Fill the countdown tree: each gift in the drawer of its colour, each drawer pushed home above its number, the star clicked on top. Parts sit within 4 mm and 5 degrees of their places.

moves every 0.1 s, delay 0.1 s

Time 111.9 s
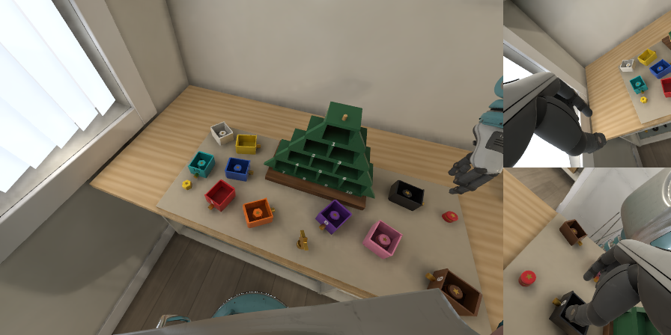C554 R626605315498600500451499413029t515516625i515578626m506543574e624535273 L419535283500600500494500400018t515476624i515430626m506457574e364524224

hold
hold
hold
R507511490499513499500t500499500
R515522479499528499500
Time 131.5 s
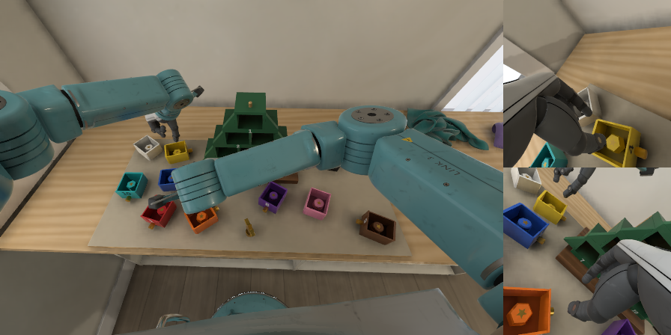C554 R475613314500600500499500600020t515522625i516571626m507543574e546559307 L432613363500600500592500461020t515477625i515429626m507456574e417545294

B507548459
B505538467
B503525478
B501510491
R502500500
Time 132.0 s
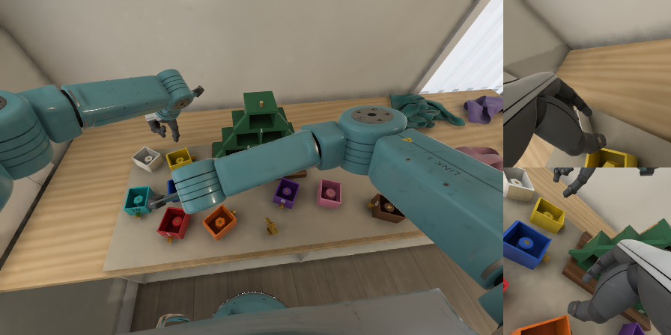C554 R475613314501600500499500600020t515522625i516571626m507543574e546559307 L432613363500600500592500461020t515477625i515429626m507456574e417544294

hold
hold
hold
hold
hold
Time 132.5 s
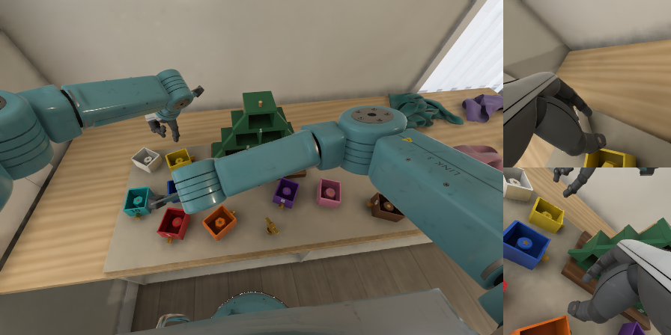C554 R475613314500600500499500600020t515522625i516571626m507543574e546559307 L432613363500600500592500461020t515477625i515429626m507456574e417544294

hold
Lt500502501i500496501m500500504
Lt500512502i500486502m499496521
Lt500525500i503476500m497475542
Lt501529498i505472497m497451544
Lt501523497i505481497m499444527
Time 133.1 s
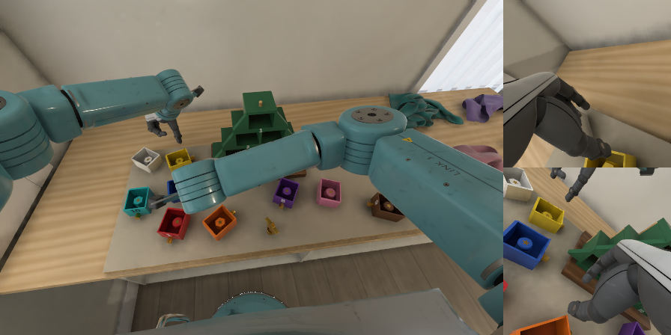C554 R475613314500600500499500600020t515522625i516571626m507543574e546560307 L432613363500600500592500461054t515495626i517410627m504443609e417544294

Li503490498m501466508
Lm501482500
Li501499500
hold
Rt500498500i500503500m499500502
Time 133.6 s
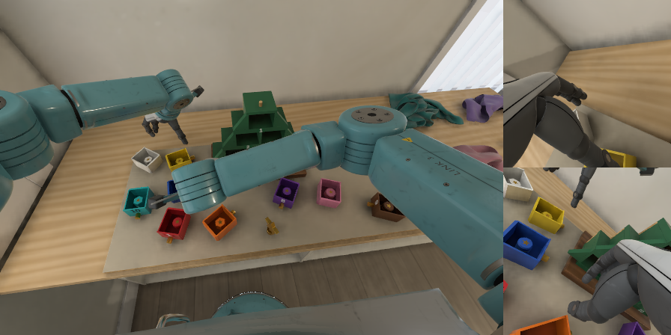C554 R475613314500600500499500600020t515522625i516571626m507543574e546559307 L432613363500600500592500461096t516512623i521394624m504394626e417544294

Rt500488501i501514501m499503518
Rt500476501i502524501m497522541
Rt500474499i504527498m497544544
Rt500477497i505518497m499553530
Rt500487497i504510497m501541510
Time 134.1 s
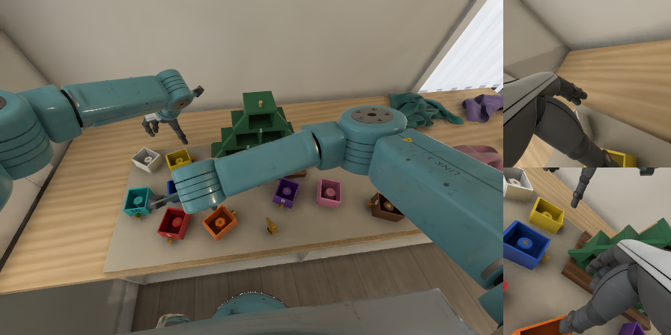C554 R475613314500600500499500600074t515497625i519599626m503574621e546559307 L432613363500600500592500461096t516512623i521394624m504394626e417544294

Rm501522501
Rm500509499
Ri500501500
hold
Rt500504501i500497501m500499500
R513500500500493497500t500510501i500490501m500493500
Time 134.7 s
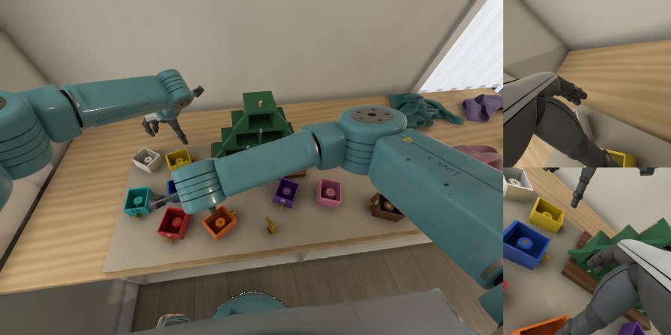C554 R475613314500600500499500600096t515488623i521606624m504606625e546559307 L432613363500600500592500461096t516512623i521394624m504394626e417544294

R530501500501482493500t500510501i500491501m500488500
R544501501503472488500t500507500i500493500m500489500
R549502500504465485500t500505500i500495500m500495500e552475506
R550502499506461485500t500506501i500495501e554471501
R549502498509460485500t500501500i500498500m500499500e556472496
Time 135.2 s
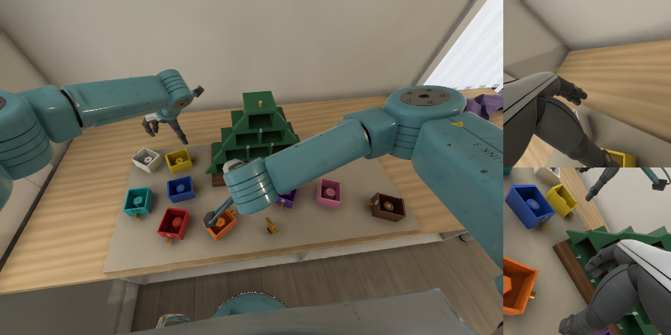C554 R495613314517598510455499589078t515500624i521593625m504594625e564553309 L432613363500600500592500461096t516512623i521394624m504394626e417544294

R550504498511461487500e558477488
R551506498511463489500t500499500e563481480
R542511498509471492500e553490478
R529517498506481495500e537503480
R515515499503490498500e520508487
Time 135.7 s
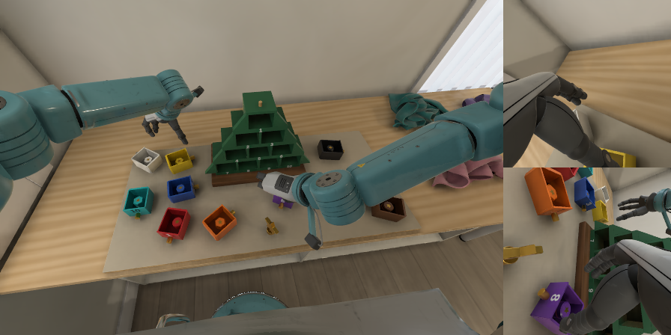C554 R519617314520589540410500545076t515501624i521592625m504593625e594542302 L432613363500600500592500461096t516512623i521394624m504394626e417545294

Re508505495
hold
hold
R500512500501500499500t500501500i500497500m500499500 L503500485499512501500t499495501i500501500m500501499
R500524501t500506500i500492500m500493500 L506500469498526502500t499490501i500506501m500507499
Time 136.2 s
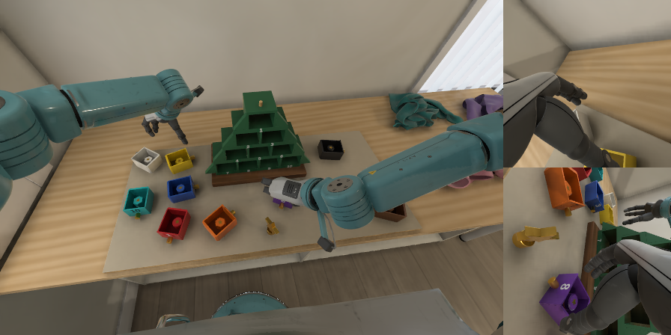C554 R522620314518588543408500539076t515501624i521592625m504593625e600544299 L432613362500600500591500459096t516512623i521394624m504394626e417544294

R500521500t500512500i500488500m500488500 L506500460497535502500i500511501m500512500
R500510500t500511500i500494500m500489500 L507500459496540503500t500493500i500509499m500511500e458486478
Rt500504500i500495500m500495500e502506497 L508500461496543504500t500495500m500506500e462485477
Rt500499500i500499500m500501500 L508501462497544504500i500500499m500503500e466488476
R500500500501501500500t501512499i500491499m500497499 L507501464497543504500i500499500e469491475
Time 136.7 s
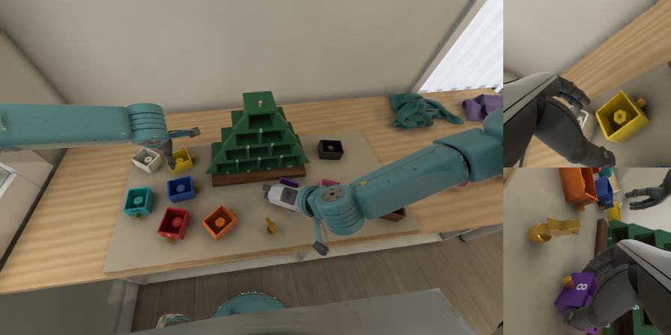C554 R522627314519588544408500539056t515510625i521581625m504582625e599551298 L436613340491600498536501407077t515499624i521408625m504407625e392537281

R499498500502500499500t502526496i499483498m500492498e501505498 L506500465498543504500e471492473
R498490499502498499500t502534492i499478496m500489497e502499499 L506501466500543505500e473493472
R495482499501495500500t502529494i499480497m500490498e502488501 L506501466500543505500e475493472
R485481500500488500500t502527495m500489499 L506500466501543504500e478496471
R475485501500482500500t501522496i500483498m500491499 L505501466502543504500e477501468
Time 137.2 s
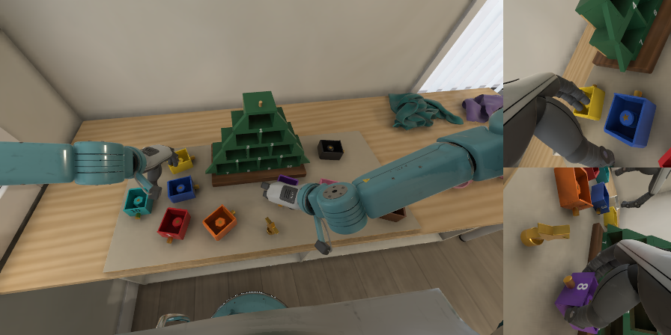C554 R519622314516587547405500531052t515513624i521580625m504581625e599547299 L439613322483598508458500409076t515499624i521407625m504408625e378534266

R467491501501477500500t501518497i500487498m500493499 L505501465502543504500e479505467
R464495503501475500500t500513498i500490499m500495499 L505501465503543503500e482504468
R468497505500478500500t500510499i500493499m500496499 L505501464504543502500e486499472
R474498508500483500500t500508500i500495500m500497500 L506501463504542502500e492492481
R483498512500490500500 L508501463504540502500e496488489
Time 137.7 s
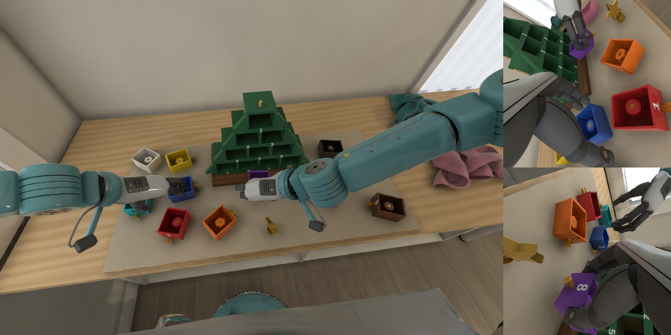C554 R501618317496586550400500492054t515511624i521580625m504580625e588539305 L443614303491596526406500467076t515499624i521407625m504408625e369534251

R492499514500495500500t500511499i499493499 L509503464504537501500
R497500510t501515499i499491499m500495499 L506511473503529500500
R499500504500499500500t501516498i500490499 L504519484502521501500e503501510
Rt501515498 L502517493501512501500e502510507
R500500500 Le501505503
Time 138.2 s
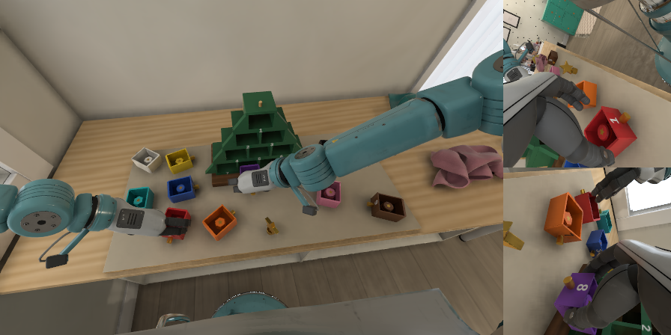C554 R499618321494587550401501487053t515512624i521580625m504580626e586536306 L446619291504594533401500514076t515499624i521407625m504408625e370532252

Rt501513499i499491499
Rt500512499 L500500499
Ri500492499m501496499
Rt500512499
R499500501
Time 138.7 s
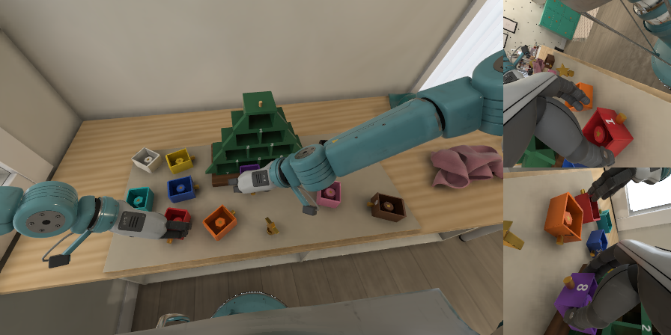C554 R499618321494586550401500487053t515512624i521580625m504580625e586536306 L446620291504594533401500514076t515499624i521407625m504408625e370532252

R498500504500499501500
R498500509
R498500514
R498500518
R497500520
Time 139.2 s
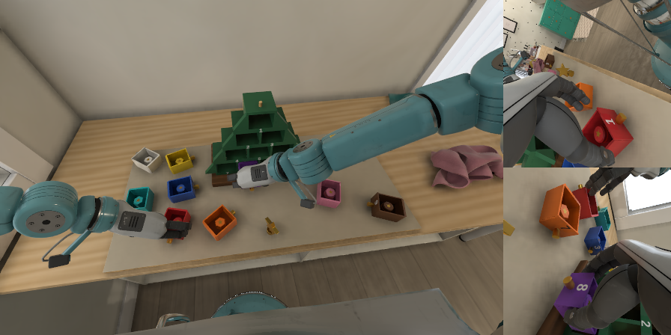C554 R498619325493587550401500486053t515511624i522579625m505580625e585536307 L446620291504594533401500514076t515499624i521407625m504408625e370532252

R497499520t501513499i499492499
R498500517
R499500511
hold
hold
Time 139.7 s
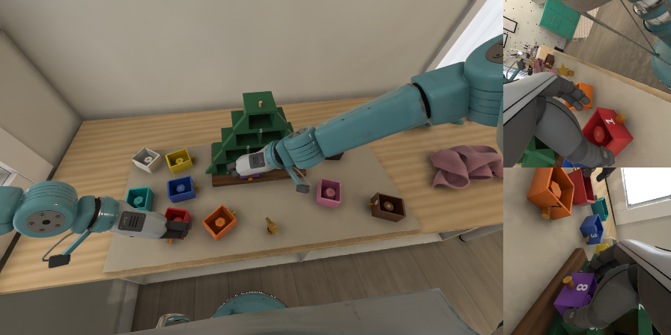C554 R497618334493586550401500486053t515511624i521579625m505580625e581533308 L446620291504594533401500514076t515499624i521407625m504408625e370532252

hold
R500500501t500508500i500495500m500497500 L493500507493500501500e502501504
Rt500501500i500499500m500499500 L487500514486500502500e503505507
Rt500499500i500501500m500501500 L485500518482500502500e504510510
Rt500499500i500502500m500502500 L483502520480500503500e507514515
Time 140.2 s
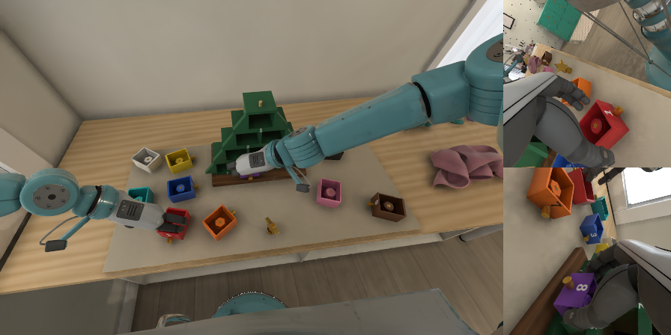C554 R497618334493586550401500486056t515510625i521580625m505581626e581533308 L442620295502599516401500514076t515499624i521407625m504408625e371534255

Rt500499500i500502500m500503500 L485507517482500502500e510514519
Rt500498500i500503500m500503500 L492513509490500501500e508513514
Rt500494500i500507500m500507500 L498515502e504511506
Rt500492500i500510500m500509500 L500511500500500500500e502506503
R501501493 L500507500
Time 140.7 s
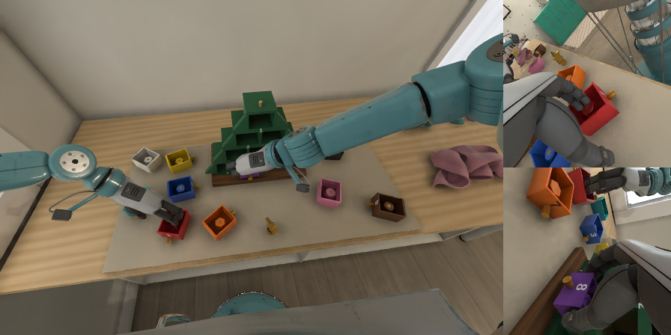C554 R497618334493586550401500486066t515506625i521587626m505587626e581533308 L438625299500600500401500514076t515499624i521407625m504408625e374540260

R503504480
R509506472t500499500 L497503499
R518508475 L492502497
R524508483 L490502496m499500501
R528508492
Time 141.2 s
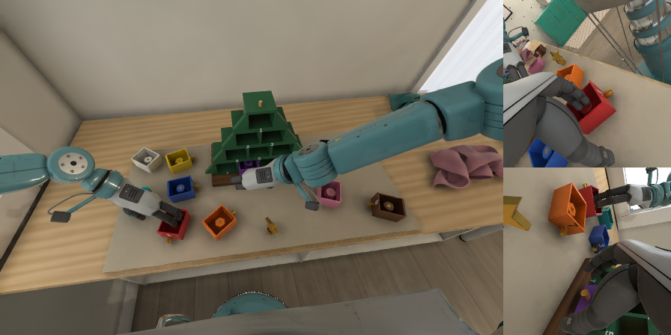C554 R504621323493586550401500487076t515501625i521592625m505592626e591539304 L436625298501600500401501514077t515499624i521407625m504407625e373541259

R524506500 L497497499m500501501
R512503508 L499486499m500502501
R501500514 L505481495506500501500
R497500517 L517488486516500499500
R497500517 L525496481522500497500e489504474
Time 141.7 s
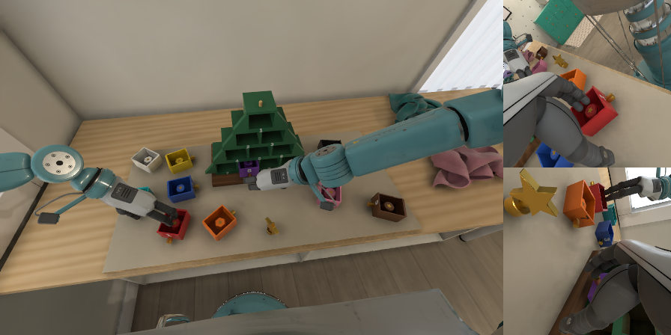C554 R509623327493586550401500486076t515501625i521592625m505592626e595538302 L438620295501599510401499514076t515499624i521407625m504408626e370538253

R498499515 L526499481521500497500e491509477
R499499511 L519499487515500497500e495509485
R499501506 L509499494
R500501500 L502500499
R501500492
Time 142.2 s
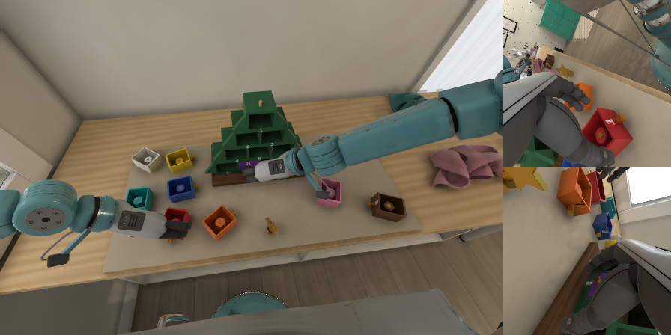C554 R509623332493586550401500486076t515501625i521592625m505592626e592537303 L446619291505595532401500514076t515499624i521407625m504408626e367541246

R502496483e505499497
R503490477
R503483477
R503477483
R502479490
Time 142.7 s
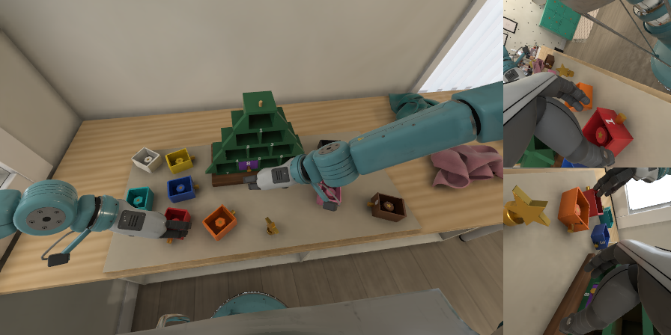C554 R510617322493586550401499486076t515501625i521592625m505592626e596535301 L446620291505595532401500514076t515499624i521407625m504408626e367541246

R500489496
hold
hold
hold
hold
L501500500
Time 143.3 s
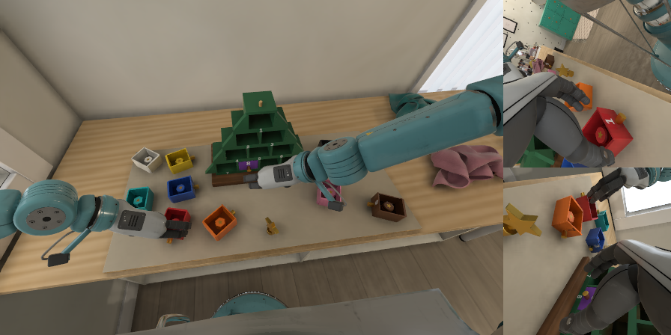C554 R510613321493586550401500486076t515501625i521592625m505592626e597531301 L446620291505595532401500514076t515499624i521407625m504408626e367541247

hold
hold
hold
R516500505500509500500 L500513499501500500500t500494500i500506500m501505499
R533500511500518500500 L499524500t500488500i500512500m501510499
R546501515499528500500e537518474 L500520500t500492500i500507500m500507500
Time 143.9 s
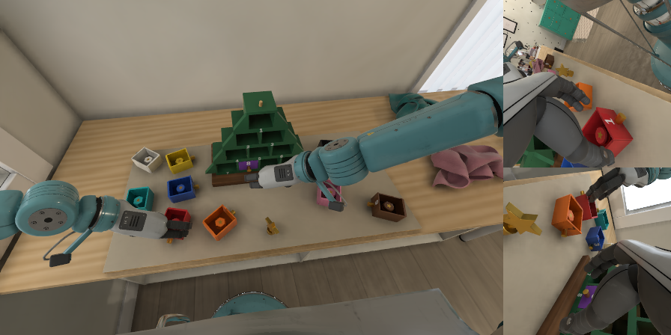C554 R515613322497586550400500495076t515501625i521592625m505592626e603532297 L446623291505595532401500514069t515495624i521411625m504411625e368543248

R552501517499535500500e533519473 L500510500t500491500i500505500
R554501515499540500500e526516476 Lt501479498i500512499m500506499
R552500511500541500500e517511482 Lt502468494i500521497m500511498
R551500504500542500500e512508487 L500500500501500500500t503468493i499522497m500511498
R550500497500542500500e508507490 L500498500502500499500i499523496m500513498
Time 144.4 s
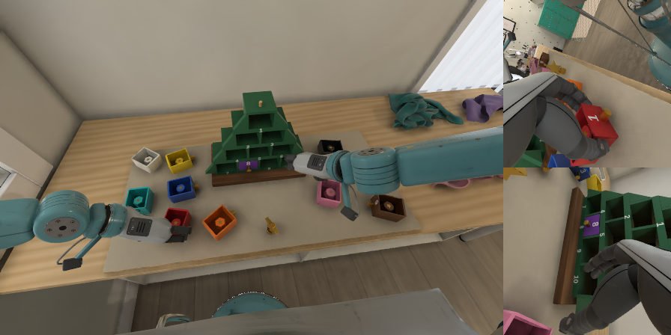C554 R540614329525587542415500553076t515501625i521592625m505592626e614539287 L446627291505594532401500514053t515485624i521418625m504417625e369544249

R548501490500542500500e507508492 L503487501502499499500t502473494i499519497m500511498
R547501484500542500500e505507494 L509475503501498500500t502478496i500516498m500508499
R548501479499542500500e506506492 L522467509500497501500t501483497i500512499m500506499
R549501476499541500500e508504489 L535463515500496500500t501487498i500509499m500505499
R549503475500538500500e511502485 L545462518500495500500t500490499i500507500m500504500
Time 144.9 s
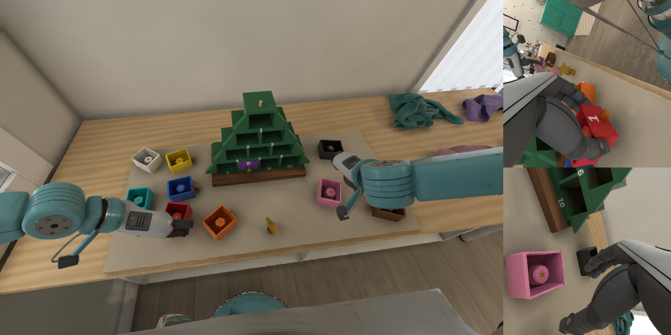C554 R568614321546588511476500597076t515501625i521592625m505592626e619543281 L451618293504594535401500512053t515486625i521419625m504418625e369542250

R546507477500532500500 L549462520500494500500t500491499m500503500
R534512483500523500500 L552463521501493500500t500489499
R520516490500514500500 L553463521501492499500t501487499i500509499m501504499
R509511496500506500500 L552463522501492499500t501486498m501505499
R503504499 L551463522500493499500i499510499m500505499
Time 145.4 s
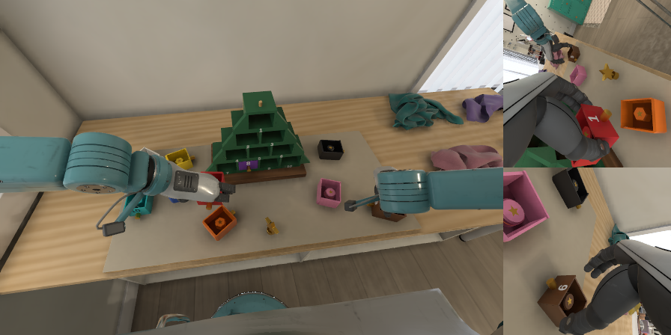C554 R588619310545588487528500596076t515501625i521592625m505592626e623545273 L480596305499593536400500499053t515487624i521419626m504418625e389537278

L550465521500494500500i499509499e547479534
L546468520501495500500e547479527
L539472519501496499500e540484519
R499500500 L530478519501497499500e530487512
L517486519501498499500
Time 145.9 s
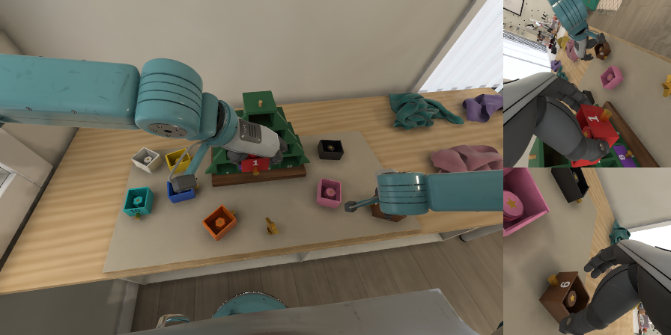C554 R589619310545588487528500596076t515501625i521592625m505592626e623545273 L502580314496593536401500489053t515487624i521419625m504418625e408528290

L507493518
L502497512500499500500
hold
hold
hold
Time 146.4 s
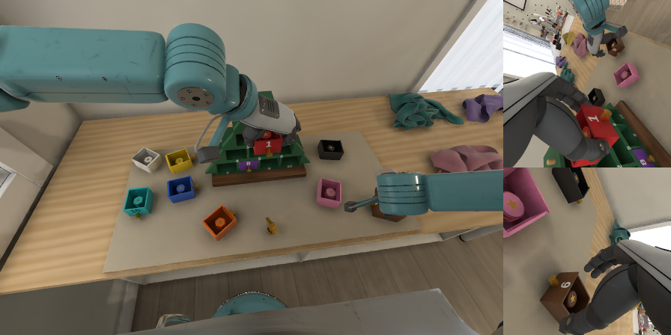C554 R589620310545588487528500596076t515501625i521592625m505592626e623545273 L507576322495593536401500487053t515487624i521419625m504418625e414526292

L499501503502501499500
L498502507504502498500
L498502511
L498501515
L498500518
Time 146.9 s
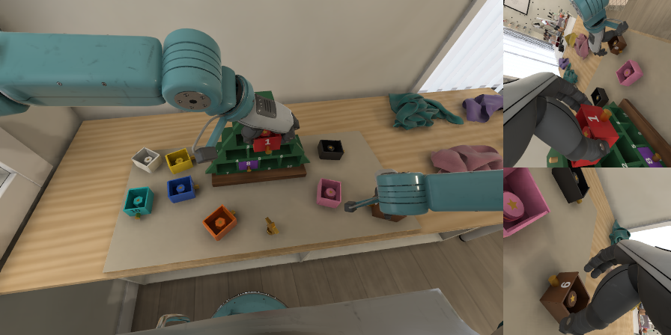C554 R589620310545588487528500596076t515501625i521592625m505592626e624545273 L506576325497592540401502489053t515487624i521419625m504418625e413527292

L498500520
L498500519
L498499516
L499499509t500485498
L500500503i500510499
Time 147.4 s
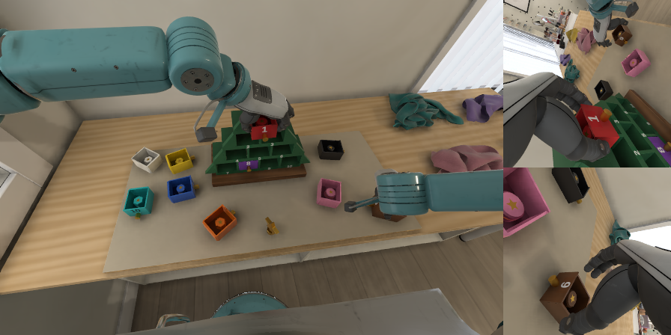C554 R589620310545588487528500596076t515501625i521592625m505592626e623545273 L505576334497592539401502489053t515487624i521419625m504418625e414529293

hold
hold
R500513501t500505500i500495500m499495500 Lt500493500i500505500m500502500
R500524502t500510500i500489500m499489500 L500500501t501500500i499500500m500500501
R501521501t500511500i500488500m500488500 Lt500501500i500499500m500499500
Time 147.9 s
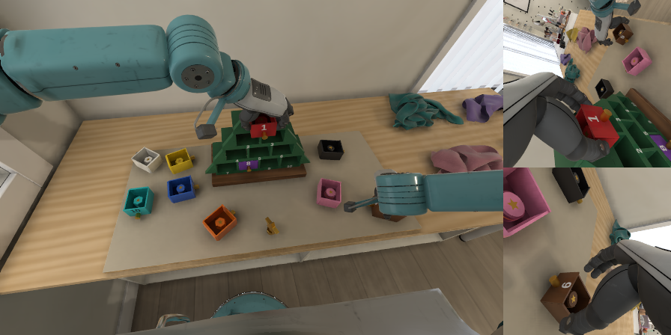C554 R589623310545588487528500596071t515504625i521589625m504589626e622547275 L505576335497592539401502489054t515488624i521419625m504418626e414529293

R501510500t500502500i500498500m500499500 Lt500501500i500498500m500498500
R500503500t500513499i500492499m500496499 Lt500502500i500498500m500498499
Rt501525496i499485498m500492498 Lt500502500i500497500m500497500
R500500500499500499500t502534492i499478496m500488497 Lt500508500i500492500m500492500
R499498500499500498500t502530494i499479497 L501500497t500509500i500492500m500492500
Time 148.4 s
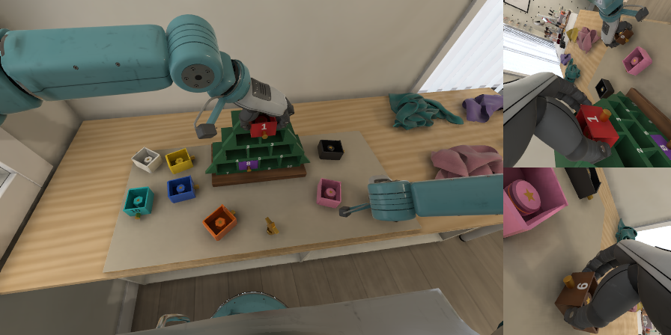C554 R589627310545588487528500596053t515513624i521581625m504582625e622548276 L505576335497592540401502489059t515490624i521416625m504415625e414529293

R498488500500497498500t502528494i500480497m501488498 L502502485
R496476500500493499500t502523496i500483498m501490499e505488495 L502504472e495496497
R488471502500487500500t501518497i500487498m500493499 L494506469
R478473507500482500500t501513498i499490499m500494499 L484507475
R466480513500475499500t500510499i499493499m500495499 L476508483
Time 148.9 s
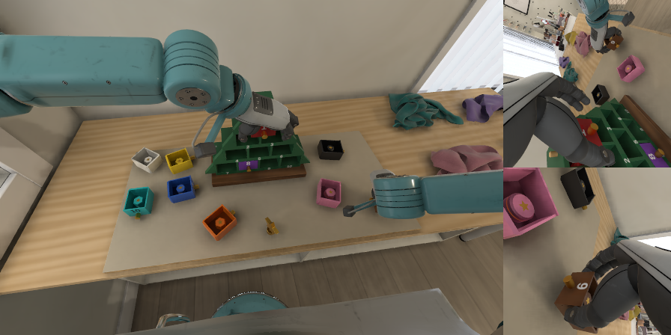C554 R586619311548587491518500598052t515513625i522580625m504581625e623545275 L505578326497592540401502489076t515499624i521408626m504408625e411528292

R457488517500469499500t500509500i500494500m500496500 L475507490
R453495518500464500500 L483504500
R453498519500461500500t501512499i500493500e493494511 L493501510
R454500517500459500500t501515498i499491499m500495499e495492508 L498500516
R455500514500459500500t501516498i499490499e497493505 L498500518
